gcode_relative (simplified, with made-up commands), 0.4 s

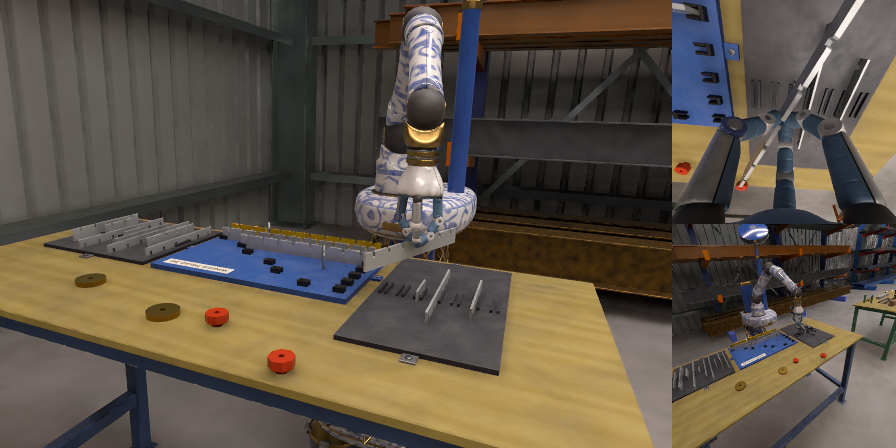R 522 170 967, 0 0 -100, 38 92 0, 0, tips 0 -11 146, 6 4 144, -4 4 145. Base. Camera 1396 364 1207, -90 -38 -23, -39 92 3

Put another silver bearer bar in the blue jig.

G91 G1 X-16.1 Y-92.2 Z7.6 A-0.1 B0.0 C-21.8 S25.1
